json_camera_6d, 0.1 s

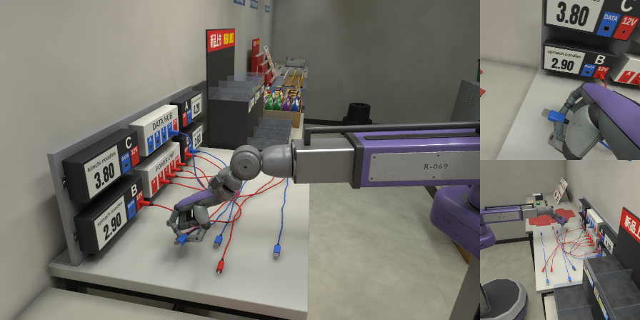R -125 186 733, -17 98 -5, -89 -13 43, 0, tips 18 35 104, 19 60 104, 7 32 70, -8 28 64, -17 31 57. Base. Camera 1354, 2 -92 -39
{"arm": {"position": [-0.125, 0.186, 0.733], "rotation": [-0.421, -0.117, -0.900, -0.891, -0.130, 0.434], "gripper": 0.000, "thumb": [0.018, 0.035, 0.104], "index": [0.019, 0.060, 0.104], "middle": [0.007, 0.032, 0.070], "ring": [-0.008, 0.028, 0.064], "little": [-0.017, 0.031, 0.057]}, "base": [0.000, 0.000, 0.000]}

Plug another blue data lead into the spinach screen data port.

{"arm": {"position": [-0.140, 0.171, 0.744], "rotation": [-0.553, -0.153, -0.819, -0.797, -0.190, 0.573], "gripper": 0.000, "thumb": [0.019, 0.042, 0.100], "index": [0.020, 0.050, 0.099], "middle": [0.007, 0.032, 0.070], "ring": [-0.008, 0.029, 0.063], "little": [-0.017, 0.031, 0.057]}, "base": [0.000, 0.000, 0.000]}
